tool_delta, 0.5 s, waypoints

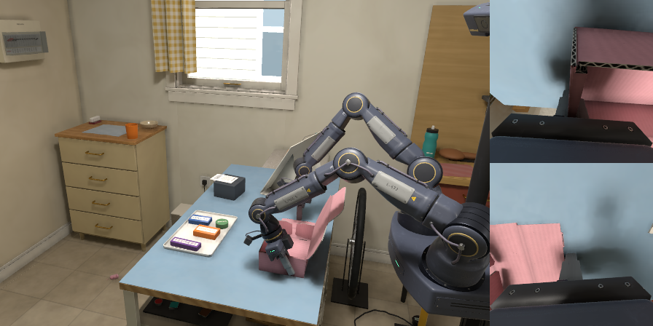R 238 764 1442, 1 100 2, 28 -2 96, 0. L 161 752 1060, 46 87 -15, 30 0 95, 9. Base. Camera 776, 0 34 94, 100 -1 0

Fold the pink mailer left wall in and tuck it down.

R500490484520499500500 L499501508500494501491 B500500500
